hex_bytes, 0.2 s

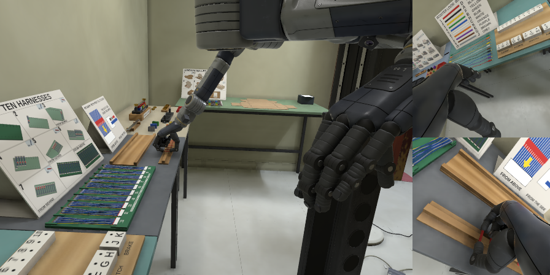R -149 406 1119, 0 100 0, -100 0 4, 13, tips 17 26 106, 18 64 108, 6 43 74, -10 41 65, -22 39 59. L 169 136 296, 0 100 0, 94 0 33, 96, tips 15 12 123, 21 -106 124, 4 -106 125, -13 -107 122, -28 -104 102. Base. Camera 411, 1 28 96, 100 -4 0

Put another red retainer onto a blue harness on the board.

7FA8067F4800800800DF18008008008008008008008067F080080080080B8007F2800800800800800800000800800800800800800800800800800800800800800800800800800
